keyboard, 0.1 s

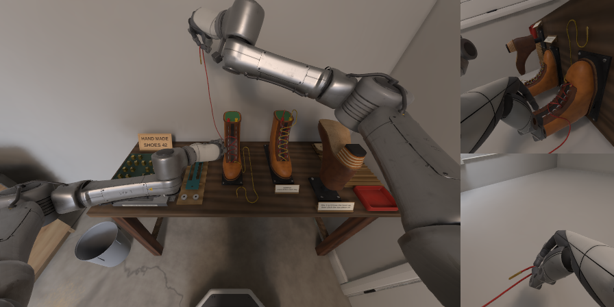R -102 79 649, -23 60 77, -73 -63 27, 0, tips 18 42 123, 20 57 124, 7 48 68, -11 47 60. L -64 407 499, 8 31 95, -100 0 8, 6, tips 17 -35 122, 18 -67 124, 7 -47 79, -11 -43 71. Base. Head 0 42. Camera 617, 0 67 74, 100 0 0

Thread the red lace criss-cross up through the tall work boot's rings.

R> f33 s2 k4 q2 l3 L> x1
